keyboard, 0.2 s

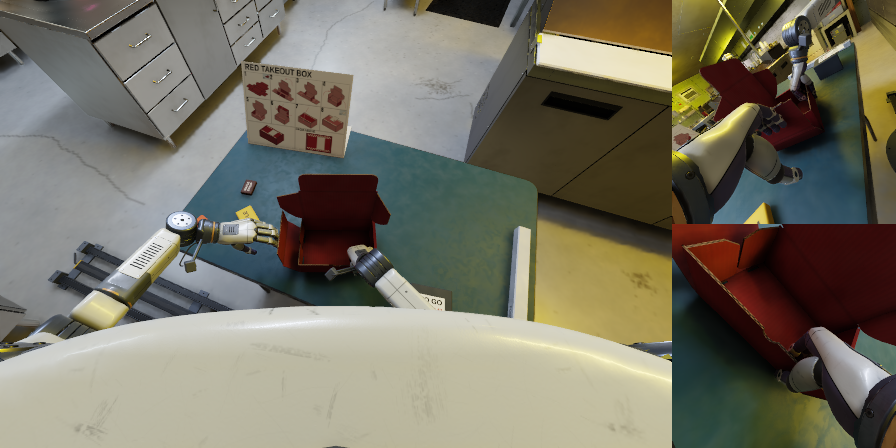R 62 794 255, 3 98 -18, -20 19 96, 0, tips 15 40 124, 18 53 125, 4 51 123, -12 47 120, -27 51 109. L -216 713 300, 44 90 1, -89 43 -15, 71, tips 15 -3 124, 21 -89 125, 4 -89 126, -12 -91 121, -28 -92 108. Base. Head 0 62. Camera 1563, 0 88 47, 100 0 0

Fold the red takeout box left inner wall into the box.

L> d44 r11 w2 k2 e4
